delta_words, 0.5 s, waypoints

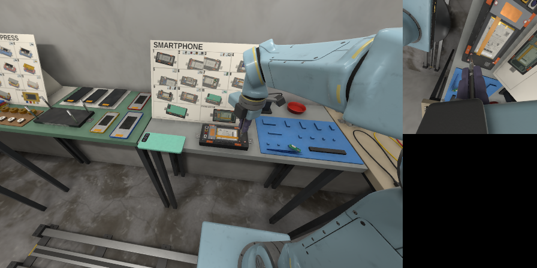R 136 328 346, 0 100 0, -46 0 89, 7. Base. Head 8 46. Camera 427, 0 72 70, 100 0 0

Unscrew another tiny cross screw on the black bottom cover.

R up 6 away 1 ccw 5 tipright 1 close 7 B500500500
